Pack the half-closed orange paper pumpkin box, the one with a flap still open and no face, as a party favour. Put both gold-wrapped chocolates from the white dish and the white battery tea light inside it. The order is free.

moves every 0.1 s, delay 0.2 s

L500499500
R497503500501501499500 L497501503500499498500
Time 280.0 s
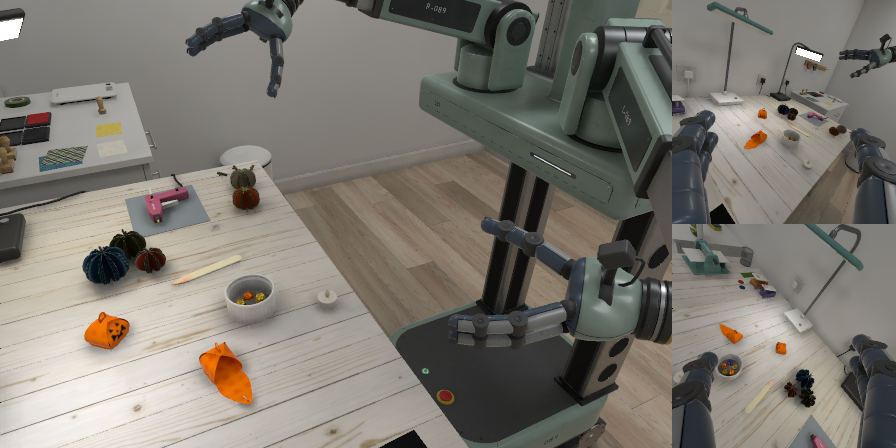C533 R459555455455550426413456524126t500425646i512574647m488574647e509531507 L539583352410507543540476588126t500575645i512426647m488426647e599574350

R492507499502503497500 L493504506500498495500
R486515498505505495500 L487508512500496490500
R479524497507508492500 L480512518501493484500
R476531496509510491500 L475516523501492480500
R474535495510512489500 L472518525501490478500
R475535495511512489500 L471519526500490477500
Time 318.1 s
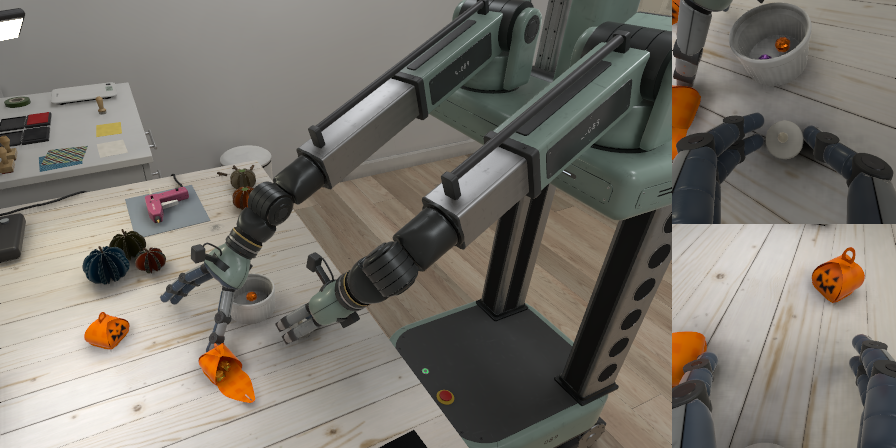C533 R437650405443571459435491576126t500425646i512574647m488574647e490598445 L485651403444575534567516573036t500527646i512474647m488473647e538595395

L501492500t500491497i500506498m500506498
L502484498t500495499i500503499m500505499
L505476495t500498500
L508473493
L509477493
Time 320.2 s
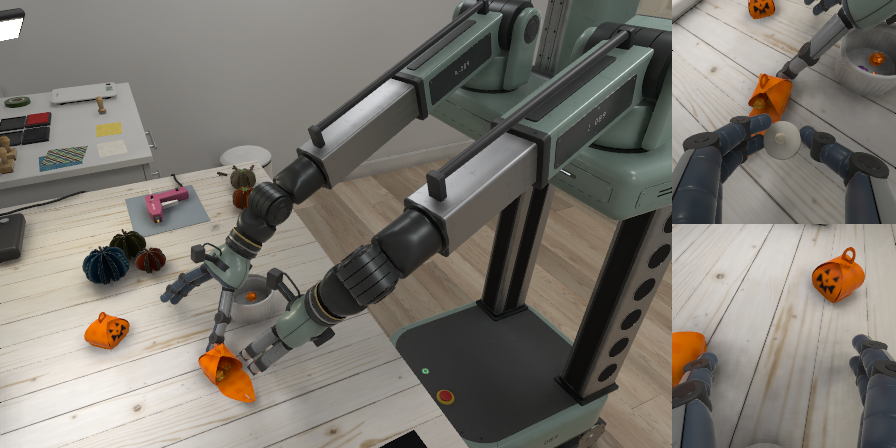C533 R437650405443571459435491576126t500425646i512574647m488574647e490598445 L470642379437576519546516587029t500523645i512480645m488475646e529588382

L490501487500495501500t500497499i500500501m500505499
hold
Lt500499499i500498500m500504499
Lm500505499
hold
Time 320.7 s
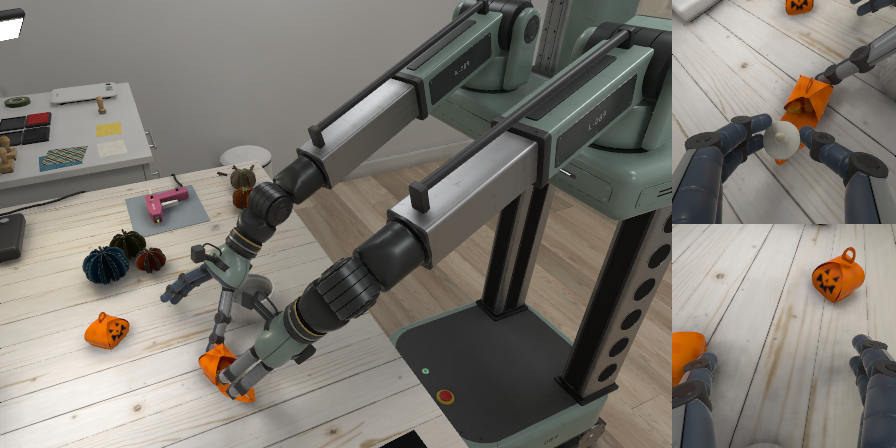C533 R437650405443571459435491576126t500425646i512574647m488574647e490598445 L464643371436575513538516591028t500523645i512480646m488475647e523590378

Lt500497500
Li500501500
L499502501t500496499
L498506503t500496499
L496511505m500505499
L496515506
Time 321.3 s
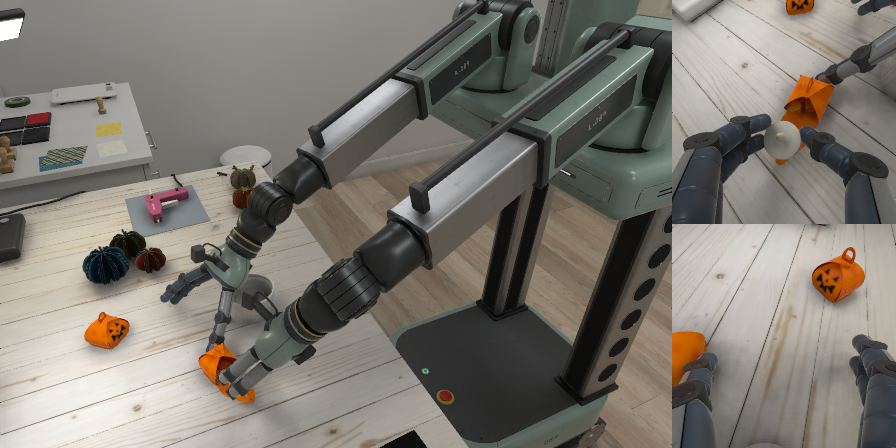C533 R437650405443571459435491576126t500425646i512574647m488574647e490598445 L464643371435575513538517591029t500523645i512480646m488475647e523590378

L496516505
L498515504t500497499
L499511502t500499499m500502499
Lt500499500m500501500
Lt500502500i500498500m500498500
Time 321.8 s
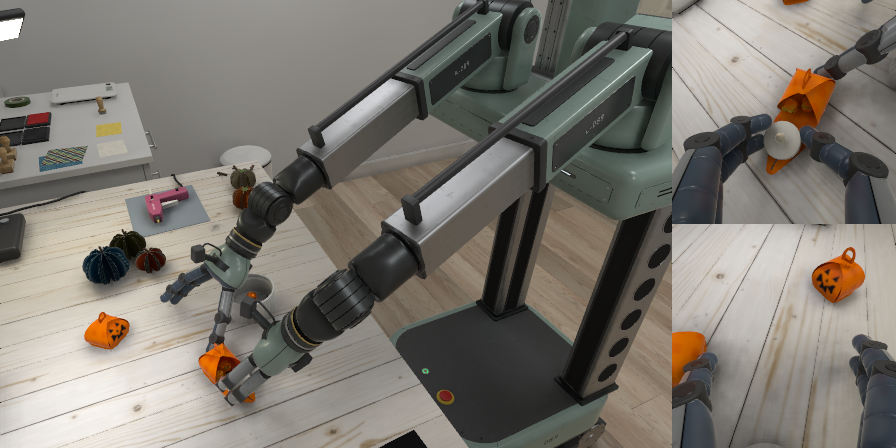C533 R437650405443571459435491576126t500425646i512574647m488574647e490598445 L463649373435575513538517591028t500523645i512480646m488475647e522595379

Lt500504500i500495500m500496500
Lt500510500i500489501m500491500
Li500490501m500493500
Lm500497500
Lt500502500i500496500
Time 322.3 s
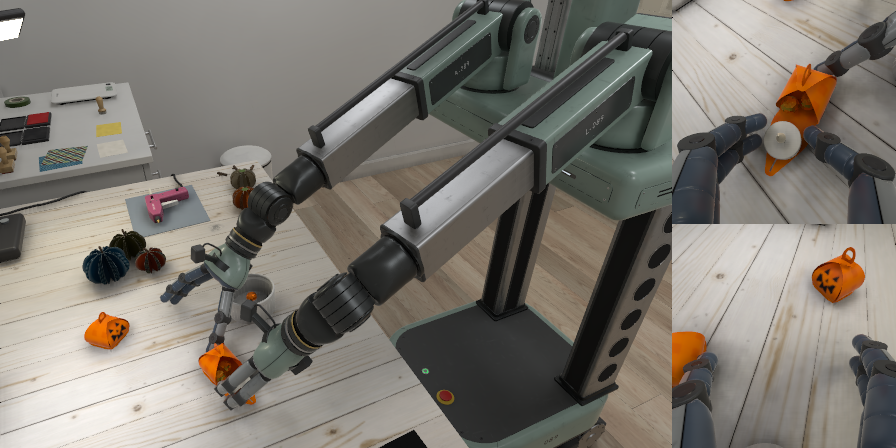C533 R437650405443571459435491576126t500425646i512574647m488574647e490598445 L463650373435575513538517591042t500530645i512473646m488469647e522596379

hold
hold
L507499496t500502500i500498500m500499500
L513499491i500498500m500498500
L518499484i500498500
L517498479
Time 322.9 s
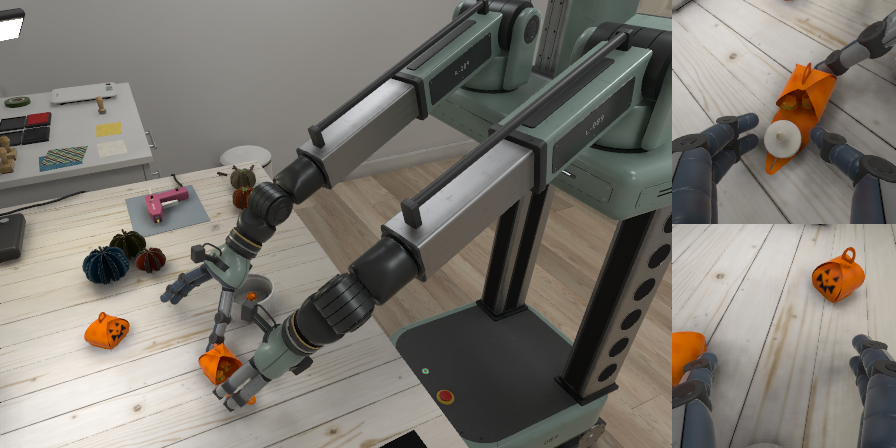C533 R437650405443571459435491576126t500425646i512574647m488574647e490598445 L464650373435575513538517591050t500534645i512467646m488467647e522596379

L512498475
L506497472
L499497474
L493497477
L489498487
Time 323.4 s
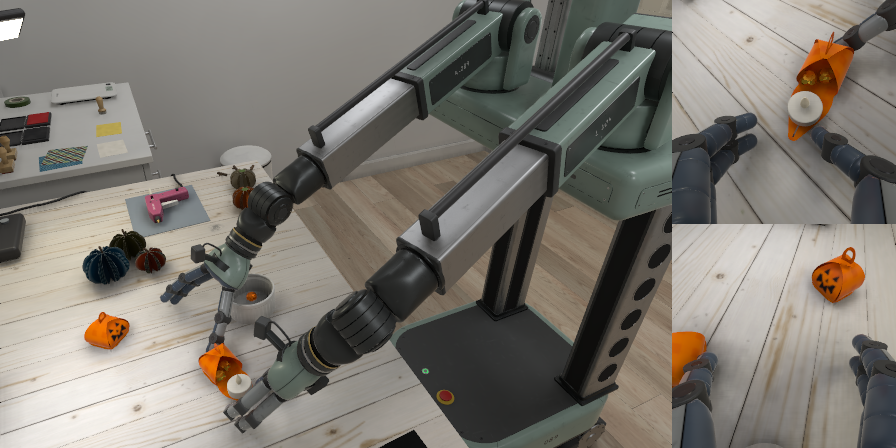C533 R437650405443571459435491576126t500425646i512574647m488574647e490598445 L469650363435575513538517591052t500535645i512466646m488466647e526596372

L487499496
L487500505
L488501510
L489501512
L490502511
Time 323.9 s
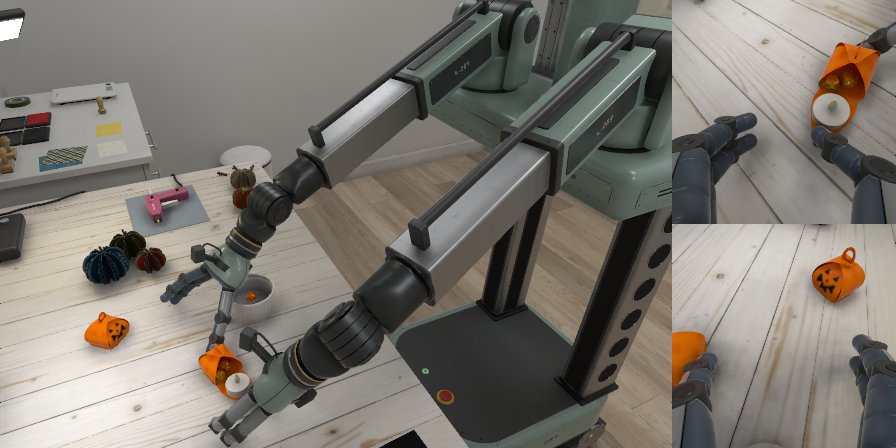C533 R437650405443571459435491576126t500425646i512574647m488574647e490598445 L464650360435575513538517591052t500535645i512466646m488466647e522596367

L493501508
hold
hold
hold
hold
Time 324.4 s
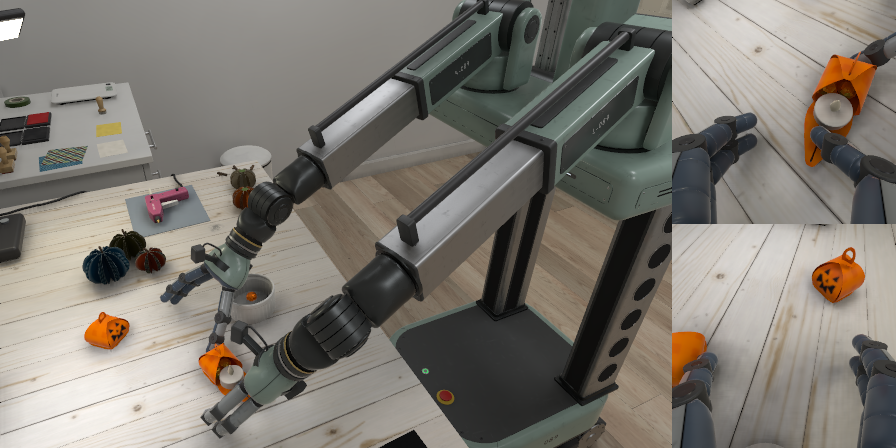C533 R437650405443571459435491576126t500425646i512574647m488574647e490598445 L461650363435575513538516591052t500535645i512466646m488466647e519597370

Lt500502500
L499499501
L497499503
L495499506t500502501
L493499508
L492500509
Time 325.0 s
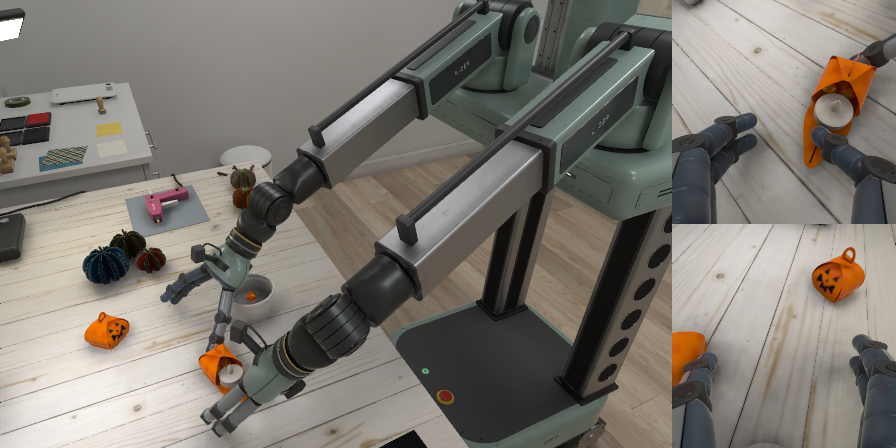C533 R437650405443571459435491576126t500425646i512574647m488574647e490598445 L461650364435575514538516591052t500535645i512466646m488466647e519597370

L493500509
L494500508
L496500506
hold
Lt500502500
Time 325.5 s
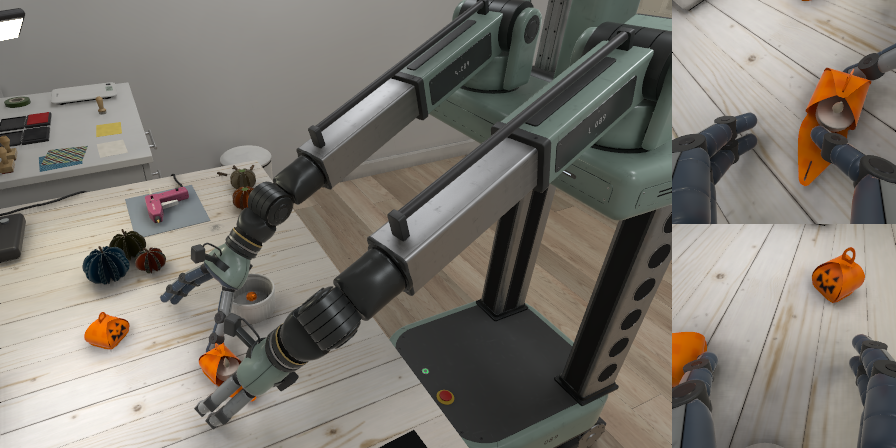C533 R437650405443571459435491576126t500425646i512574647m488574647e490598445 L458650367435575513538516591052t500535646i512466646m488466647e517596373

hold
hold
hold
L506497494t500505500i500497500m500498500
R500498501 L512492488t500508500i500495500m500495500
R501494506 L519484483t500508500i500495500
